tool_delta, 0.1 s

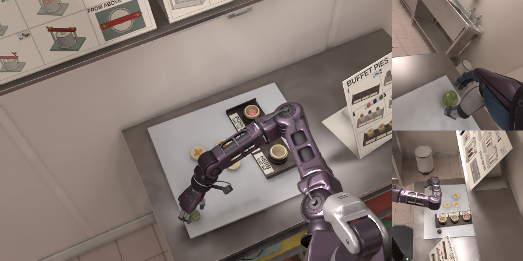R -121 1326 583, 0 100 0, -74 0 -67, 47, tips 13 9 105, 20 70 105, 5 69 106, -8 34 56, -18 33 50. Base. Camera 1374, -7 83 56, 100 9 0

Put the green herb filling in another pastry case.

R500500508500500500501t500500500i500500501m500500500r500500500l500500500 B500500500
